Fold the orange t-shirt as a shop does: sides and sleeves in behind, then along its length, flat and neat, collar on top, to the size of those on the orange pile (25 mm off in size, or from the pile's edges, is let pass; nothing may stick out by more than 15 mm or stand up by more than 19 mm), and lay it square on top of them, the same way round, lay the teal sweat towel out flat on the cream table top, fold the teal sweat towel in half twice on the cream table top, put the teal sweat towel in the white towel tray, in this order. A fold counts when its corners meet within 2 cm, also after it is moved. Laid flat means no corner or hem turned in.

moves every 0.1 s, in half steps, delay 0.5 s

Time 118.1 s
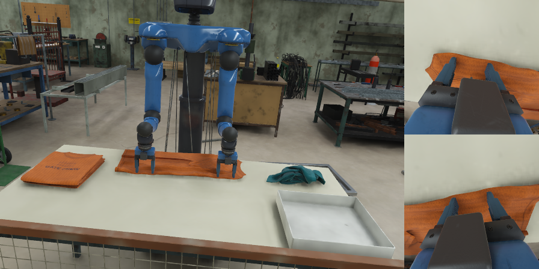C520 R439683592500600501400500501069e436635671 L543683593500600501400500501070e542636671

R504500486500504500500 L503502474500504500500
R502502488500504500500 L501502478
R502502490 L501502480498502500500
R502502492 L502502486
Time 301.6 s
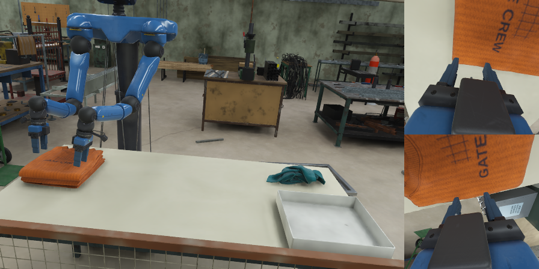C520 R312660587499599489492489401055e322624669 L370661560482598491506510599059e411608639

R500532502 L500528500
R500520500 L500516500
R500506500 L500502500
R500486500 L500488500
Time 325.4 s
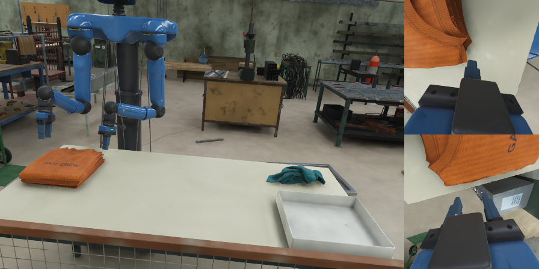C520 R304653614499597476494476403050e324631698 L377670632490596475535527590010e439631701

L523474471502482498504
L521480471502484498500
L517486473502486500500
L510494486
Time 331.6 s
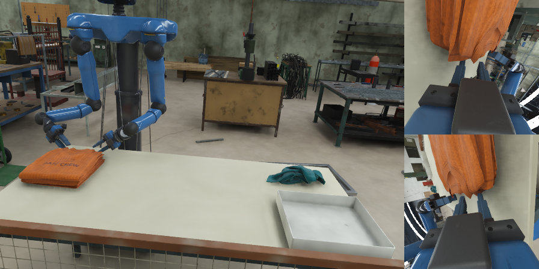C520 R324673634573555460442581505028e336630714 L362674633417555492445417504030e439630711

R506500498502496500500 L496500500500500502500
R512500498504494502500 L492500500
R514500498506492502500 L490500500
R516500498508490502500 L490500500
R518500497508490504500 L488498498
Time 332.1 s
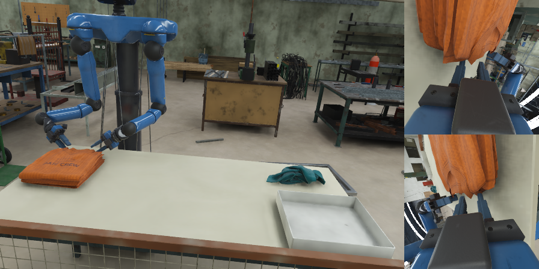C520 R324673634573555460442581505028e336630714 L360674633417555492445417504030e440630711

R518500497506490504500 L488498498
R516500498506492502500 L490498500
R512500498504494500500 L492500500500500502500
R508500500502496500500
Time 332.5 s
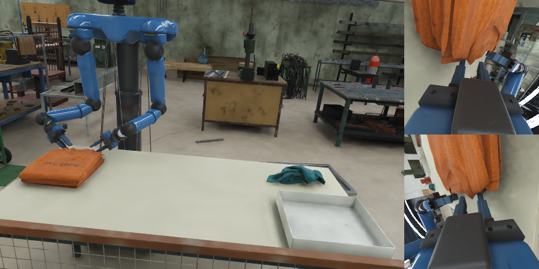C520 R327673633575557466441580505028e334631714 L359674633416554492446416504030e440630710

hold
L500498500
hold
hold
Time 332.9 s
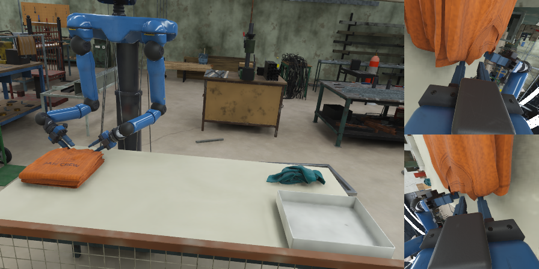C520 R330674633575560474439579505028e332631713 L357674633416554492446416504030e440630709

hold
R496502500500500500494 L502504500500500500494
R494506500 L506508500
R494506500 L506506500
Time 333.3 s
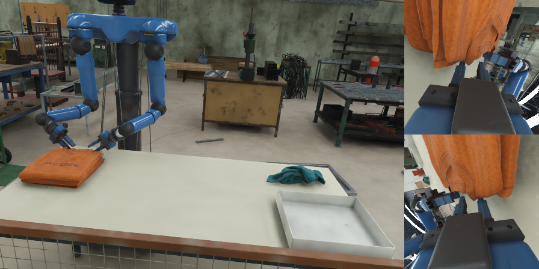C520 R331674633576561475438579504028e332631713 L356674633416553492446416504030e440630709

R494504500 L504504500
R494504500500500500494 L504506500500500500494
L504506500
R498502500500500500494 L502502500500500500494
hold
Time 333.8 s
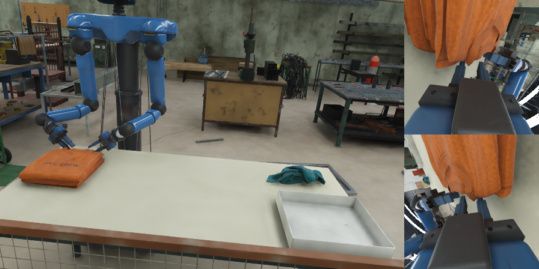C520 R330675633576560475438579504022e332631712 L357675633416553492446416504024e440630709

R500500500500500500497 L500500500500500500496
hold
R500500500500500500497 L500498500500500500497
hold
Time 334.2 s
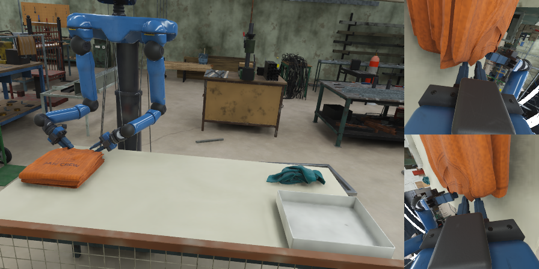C520 R329675633576560475439579504010e332631712 L358676633416553492446416504012e440630709

hold
L500500500
R500498500
R500498502500500500504 L500500502500500500504
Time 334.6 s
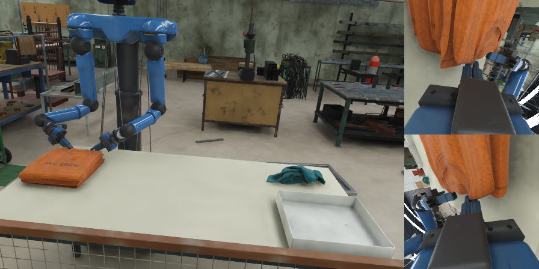C520 R329675633576560475439579504002e332631711 L358676633416553492446416504002e440630709

R500498504 L502498504
R498498506 L502498506
R498498508 L502498508
R500498508 L502498510
R500498508 L504498508
R500498508 L502498506
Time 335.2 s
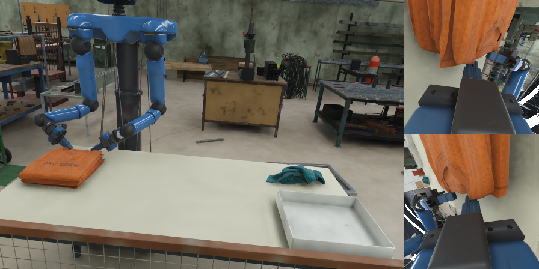C520 R329675633576560475439579504002e332631712 L358676633416553492446416504002e440630710

R500498506 L502498506
hold
hold
hold
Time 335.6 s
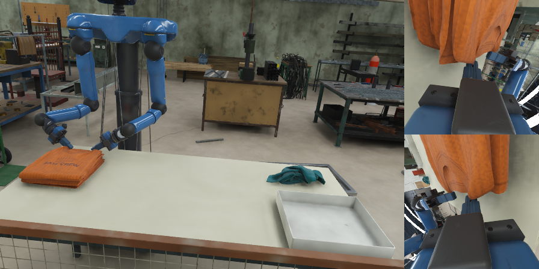C520 R329675634576560475438579504002e333631713 L358675635416553492446416504002e440630711

hold
hold
hold
hold
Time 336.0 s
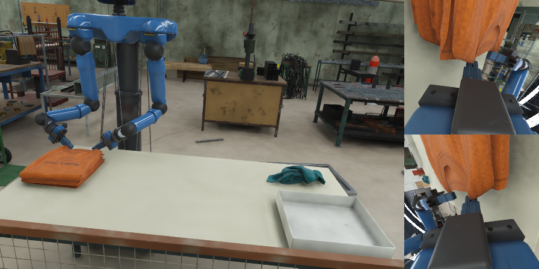C520 R329675635576560475439579504002e333631713 L359675636416553492446416504002e441630712

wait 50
R500500502 L500500504
R500500504 L500500506
R500500504 L502500508
R500500504500500500512 L502500508500500500512
R502498502 L498498504
R506494500500500500518 L496494502500500500518
R506496500 L496494500
R504498500 L496498502
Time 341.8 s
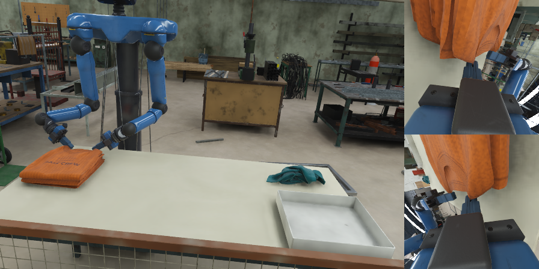C520 R329675636576560475439579504002e333631713 L359675637416553492446416504002e441630713

hold
R500500502 L500502502
hold
hold
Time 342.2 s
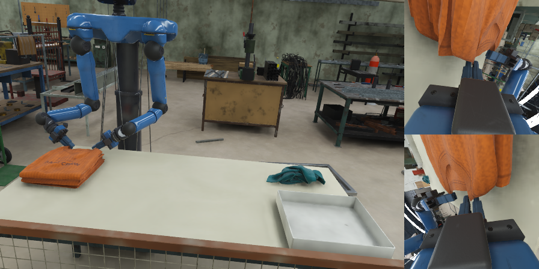C520 R330674636576560475439579504020e334631714 L358674637416553492446416504019e442629713

hold
hold
R498500500 L502498502
R490500504502498502500 L508498510
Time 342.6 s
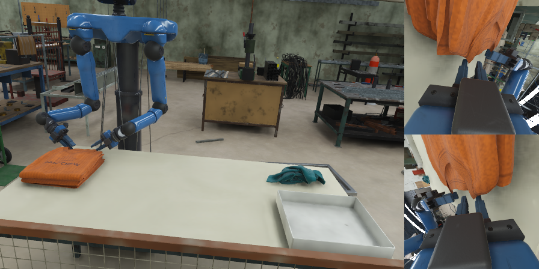C520 R330674636576560475439579504020e334631714 L358675638416553492446416504020e442629713

R482500507506494502500 L517500519
R480500507508492502500 L521498517
R478500509508490504500 L520492509
R478498507506490506500 L520478501
R480494503506494508500 L518464495500500500503
R480484501504498512500 L520462491498500496500
R482472499500500516503 L522468489498498490504
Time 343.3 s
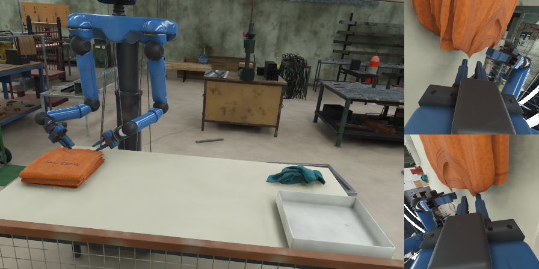C520 R327674637576562479438578505020e332631711 L361674640416553492446416504020e443629717

R484468496497502518500 L524474487496498486500
R484470492497504518504 L524476485494496484505
R484474491497506518500 L525478483495496482500
R484478487495504518500 L525482483495496480500
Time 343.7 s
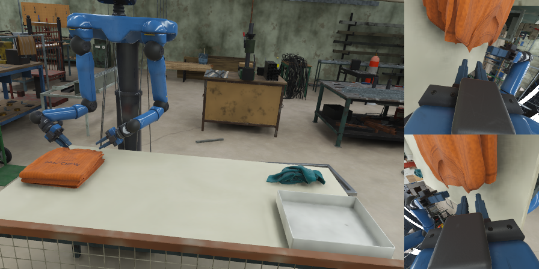C520 R323674638574565486434575505020e330631709 L365670640416553492446416504020e442628719

R485480482493504518500 L523484479493496480500
R487480480493504518503 L523486479493496482500
R487482478494504516500 L523486479495496482500
R487486476494504516500 L523488479495496482503
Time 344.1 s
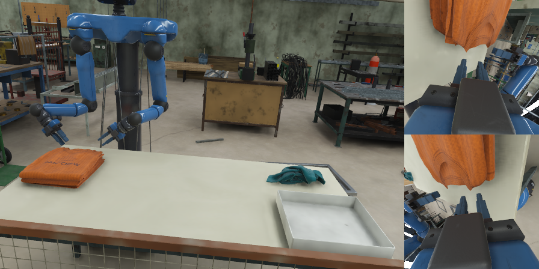C520 R319667637563576484424565505024e331631710 L370663637423562488437423506025e442628720

R489488476494504516500 L519492479496496484500
R491490476494504514500 L517494479496496484504
R491492476494504512500 L517496479496498486500
R493494476494504512503 L515498480496498488500
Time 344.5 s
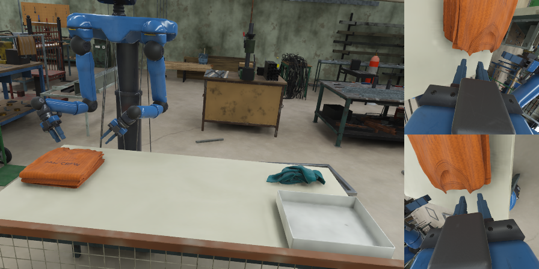C520 R316662633552583478416554505027e330631710 L376660633433572483426433506025e441629717

R495496478496504510500 L513500484498498488500
R495498482496502508500 L512500486498498490500
R498498490
R500498498500500502500 L502498498
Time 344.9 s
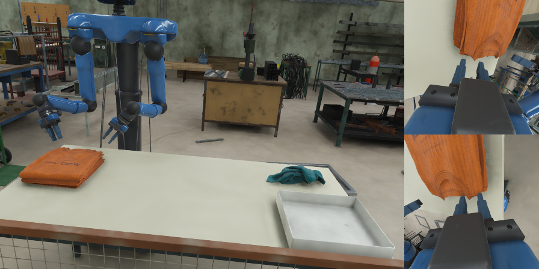C520 R313660628541587473410544506027e329631709 L380658628443579479418443507029e440629714

hold
hold
hold
hold
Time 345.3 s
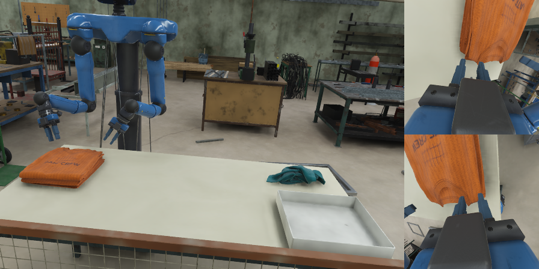C520 R312659624535589470408538506030e329631708 L383658625449583476414449507029e439630712

R496500500498500502500 L516494496498500492503
R492498500498502506503 L534488491496500484507
R490494498498502508500 L546482487493498482500
R490492498496500508505 L552480484491498480511
R488490498496500508500 L558480484491500476500
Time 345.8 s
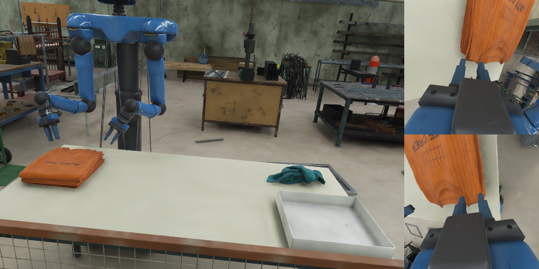C520 R312659624534589470407537506030e328631708 L383658625449583476414449507029e439630711

R488490496496500510500 L565478482491500472504
R490488494494500512500 L571478480491498470500
R492484494494500512505 L577478480491498470503
R492482494496500512500 L581478479491498478500
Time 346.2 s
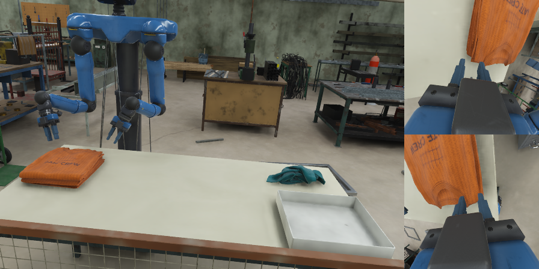C520 R310658623530590468406533507030e329631709 L391655622459587472409459508040e438630710

R492480494494502512500 L583478479492498486503
R494480494494502512500 L585480479494498490500
R496480492494500514505 L587480479494498492500
R496478490494500514500 L587482481494498494500
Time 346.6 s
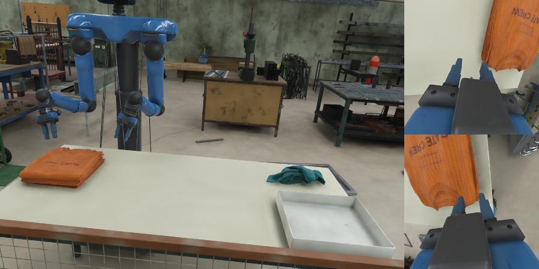C520 R308656623522591465404526505040e329631710 L406650618477591466403479509047e436631708

R496476492494500512505 L587482481496498494505
R498476490494502510500 L587484481496498494500
R502476488494502510504 L583486481496498494500
R504476488496502508500 L580488484496500494500
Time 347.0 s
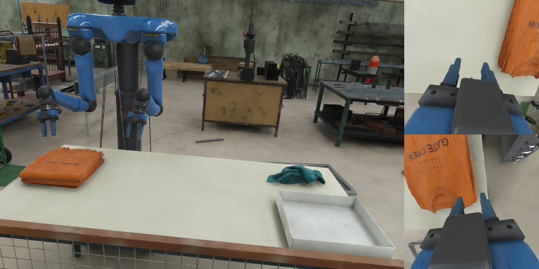C520 R307652621514591461402517505045e329631710 L424645614487591461401489509050e433631706

R504474488496502508503 L578490486496500494504
R506474488496502506500 L570492488496498494500
R508476488496500506503 L564492488496498494500
R506478488496500506500 L556494490496498496500
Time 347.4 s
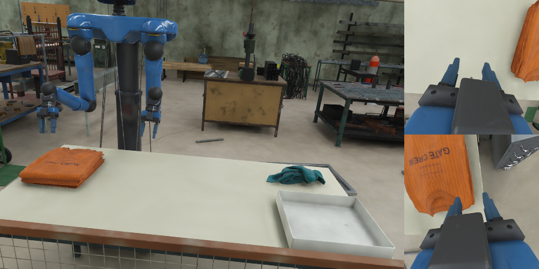C520 R306647619506590458401509505050e328631710 L441642610490590458401493509055e432631702

R506482490496502504500 L546496493
L526498495
R502498500
L500500500500500498500
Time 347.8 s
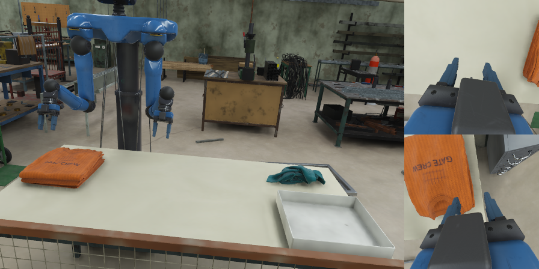C520 R307642617500589455400503507057e327631708 L458640607494589455400497508059e434631695

hold
hold
hold
hold
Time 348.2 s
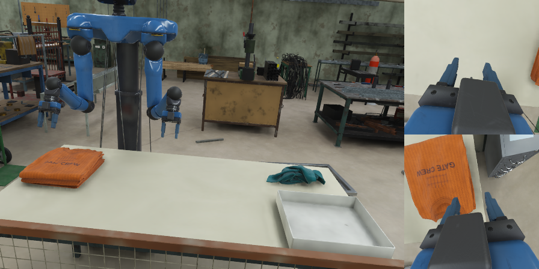C520 R308638615496588453400500507060e327631706 L468639605495588453400499508059e437631690

B500503500
B500507500
B500511500
B500515500
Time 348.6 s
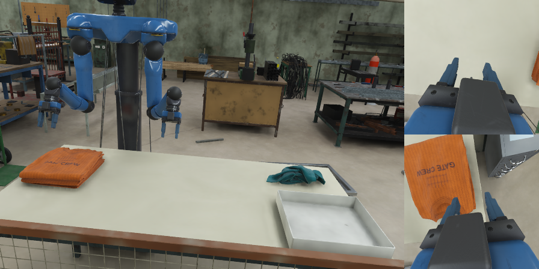C520 R308638615496588453400500508060e327631706 L468639605496588453400499508059e437631691

B500519500
B500523500
B500526500
B501529500
B501532500
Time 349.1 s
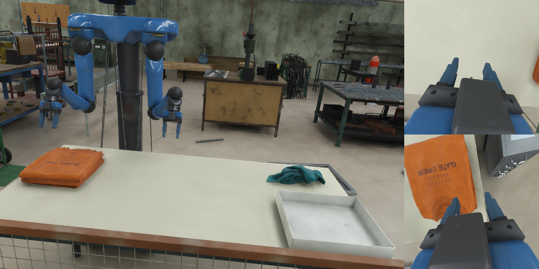C520 R311638615497588453400500507060e331631706 L471639605496588453400500508059e441631690

B500535500
L502500500 B500539500
B500542500
B500545500
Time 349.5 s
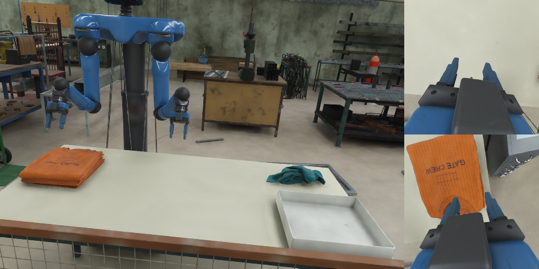C520 R322638614497588453400500507060e342631705 L482639604496588453400500508059e452631689

B500547500
B500549500
B500551500
B500553500
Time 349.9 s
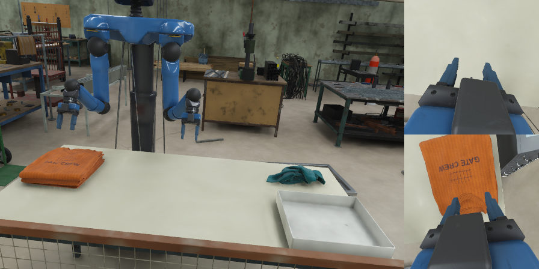C520 R338638612497588453400500507060e359631704 L498639603496588453400500508059e469631688

R500498500 B500555500
B500557500
B500559500
B500560500
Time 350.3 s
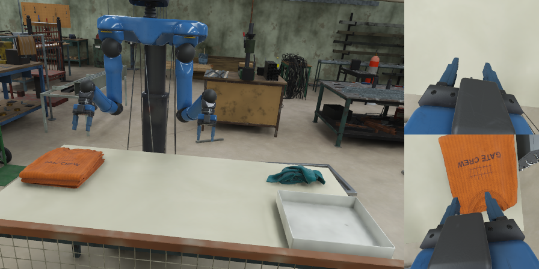C520 R356638611497588453400500507060e375631703 L516639602496588453400499508059e485631687

B500561500
B500562500
B500563501
B500562501
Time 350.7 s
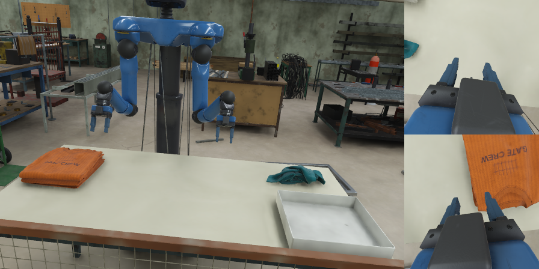C520 R381638609497588453400500507060e399631701 L540639600496588453400500508059e509631685

B500562500
B501563500
B501563500
B500561500
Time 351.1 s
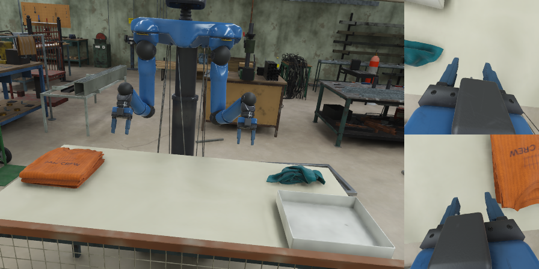C520 R411638607497588453400500507060e433631698 L571639598496588453400499508059e544631683

B500560500
B500560500
B500559500
B500557500
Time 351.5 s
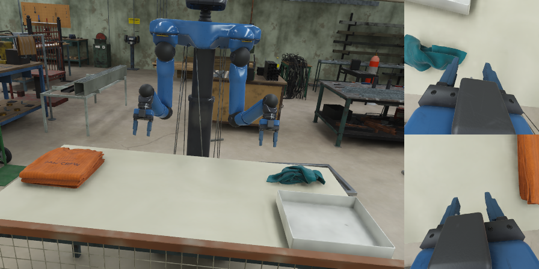C520 R436638605497588453400500507060e454631696 L595639596496588453400499507059e564631681

B500555500
B500553500
B500551500
B500548500
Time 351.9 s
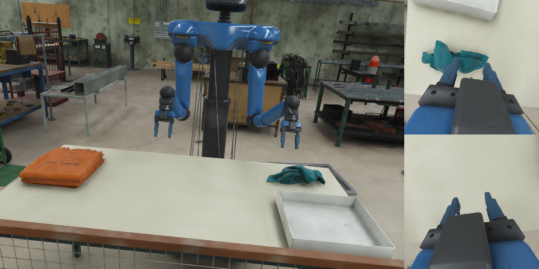C520 R462638603497588453400500507060e481631694 L622639594496588453400499507059e591631679

B500546500
B500544500
B500541501
B500538501
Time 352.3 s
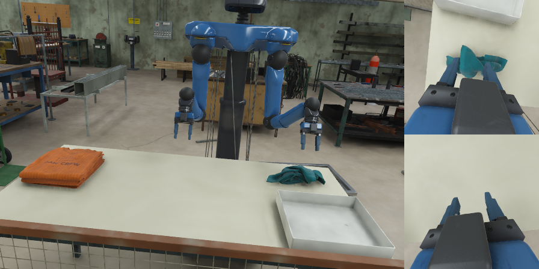C520 R487638601496588453400500507060e506631693 L647639592496588453400499507059e616631677

B500535500
B500532499
B500528500
B500524500
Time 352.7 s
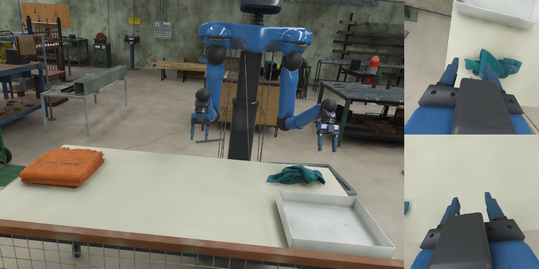C520 R510638600497588453400500507060e531631691 L670639591496588453400499507059e641631676

B500521500
B500517500
B501514500
B501510500
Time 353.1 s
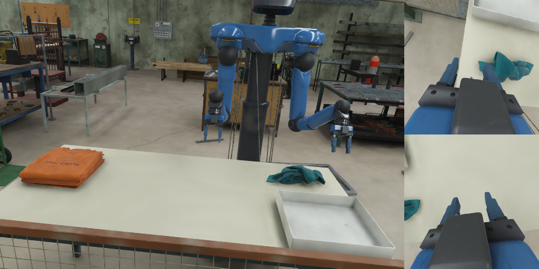C520 R525638598496588453400500507060e545631690 L685639589496588453400499507059e655631674

B500507500
hold
hold
hold
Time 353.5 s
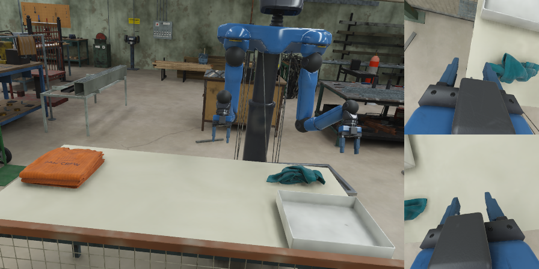C520 R533638598496588453400500507060e551631689 L693639589496588453400499507059e662631674

hold
hold
hold
hold
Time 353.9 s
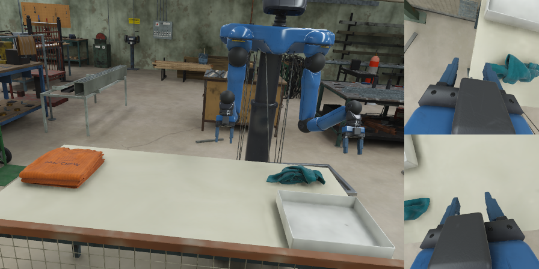C520 R537638597496588453400500507060e555631689 L696639588496588453400499507059e665631674

hold
hold
hold
hold
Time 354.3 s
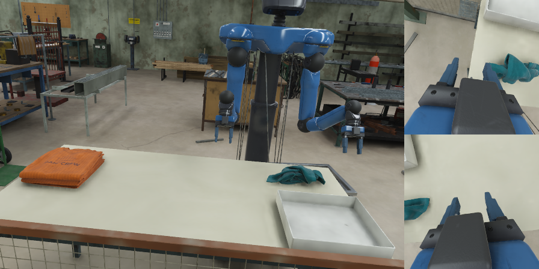C520 R536638597497588453400500507060e554631689 L696639589496588453400499507059e665631674

hold
hold
hold
hold
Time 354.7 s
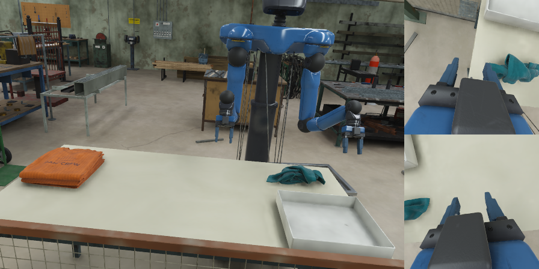C520 R536638598497588453400500507060e555631689 L696639589496588453400499507059e665631674

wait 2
L480502501502496500500
L458504501504492502500
L446506500506492502500
L440508500508490502500
L432512500508488504500
L426514500508488504497
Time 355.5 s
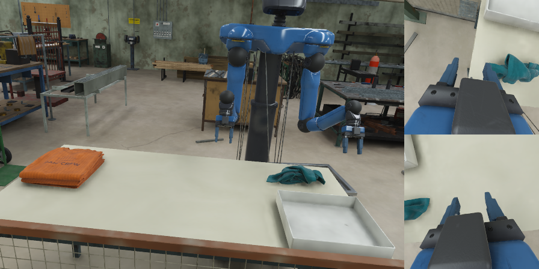C520 R536638597497588453400500507060e555631689 L696639589496588453400499507059e664631674

L420516500508488504500
L416520500510486504496
L412522501510484504500
L410524501510484506500
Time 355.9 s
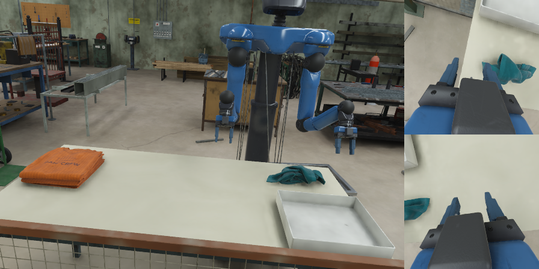C520 R536638598497588453400500507060e555631689 L685641589498590457400498501059e663631676

L408528501512484506500
L406528499512484506500
L406528499512484506500
L408530499512484504496
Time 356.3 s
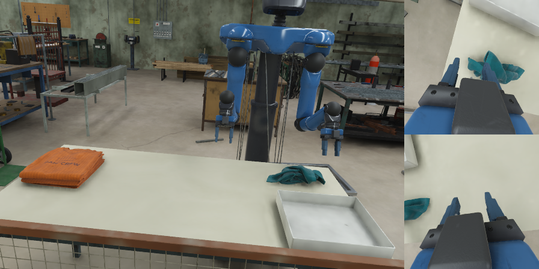C520 R536638598497588453400500507060e555631689 L668644589500593463401496490055e662631678

L410532501514484504500
L412534501514486506495
L416536500514486506500
L422538500514486504500
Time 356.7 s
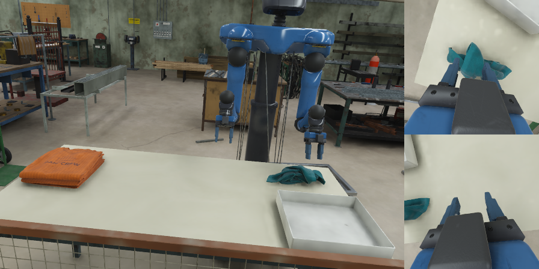C520 R536638598497588453400500507060e555631689 L647650589502596472403495477055e661631674

L428538500514488504500
L432536498512488504500
L438534498512490504500
L444532500510492504497
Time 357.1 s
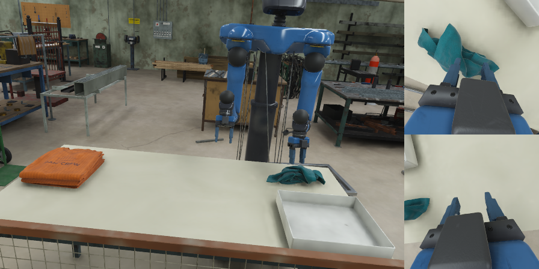C520 R536638597497588453400500507060e555631689 L627658589502598482406496465050e656630667

L452528499508492504500
L460524501508492504500
L478514501
hold
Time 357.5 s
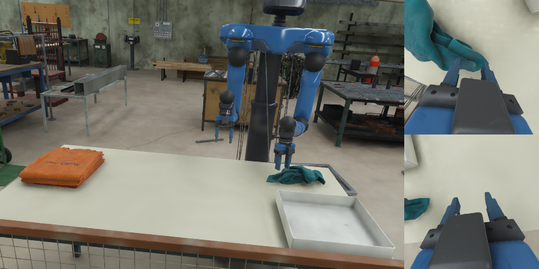C520 R536638597497588453400500507060e555631689 L609667588502600493411499454050e648628657

L500498500500500500500
hold
hold
hold
